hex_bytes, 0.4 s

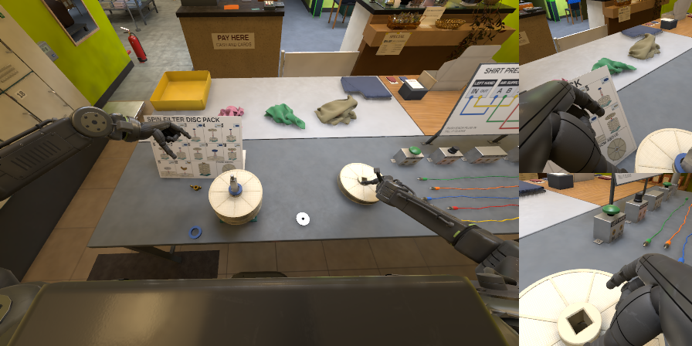R 493 646 397, -17 82 55, 96 0 29, 51, tips 13 -4 104, 13 82 105, 5 36 62, -8 34 55, -18 33 50. L -243 397 370, 55 82 -17, -29 0 -96, 51, tips 13 4 105, 12 -82 105, 5 -36 62, -9 -34 56, -18 -33 50. Base. Head -1 56. Camera 742, 0 83 56, 100 0 0

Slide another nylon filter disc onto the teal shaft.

81C7FF8838008008007457FF84A8017FC7C68028008008008008008008008008008008008008008008005FE800800800800800800800800800800800800800800800800800800800800
